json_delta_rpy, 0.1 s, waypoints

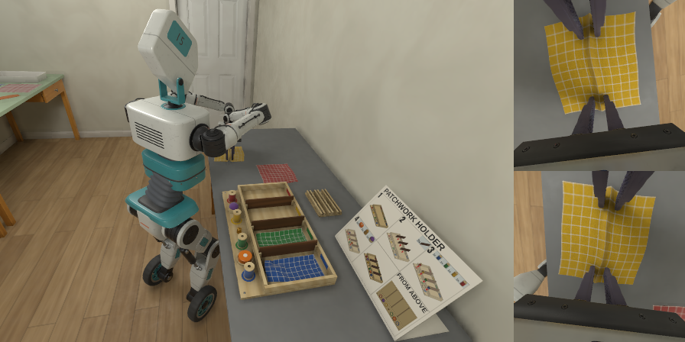R 459 -1 1, 0 0 -100, 66 -75 0, 22. L 571 98 1, 0 0 -100, -66 75 0, 22. Base. Camera -652 -865 803, 73 43 -53, 55 -83 7

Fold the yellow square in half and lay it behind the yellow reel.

{"right": {"position": {"x": -0.8, "y": 0.7, "z": -2.0}, "rotation": {"roll": -0.1, "pitch": -0.2, "yaw": 0.0}, "grip": 0.15}, "left": {"position": {"x": 0.0, "y": 0.0, "z": -2.2}, "rotation": {"roll": 0.1, "pitch": -0.1, "yaw": 0.0}, "grip": 0.15}}
